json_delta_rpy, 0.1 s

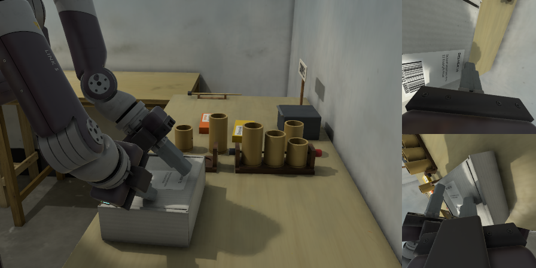R 530 -67 888, 8 70 -71, -7 -70 -71, 0. L 565 26 901, 69 14 -71, 69 14 71, 0. Base. Camera 817 -589 1232, -31 88 -37, 94 33 0

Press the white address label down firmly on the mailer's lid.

{"left": {"position": {"x": 0.4, "y": 0.1, "z": -1.2}, "rotation": {"roll": 0.1, "pitch": 0.2, "yaw": 0.0}}}
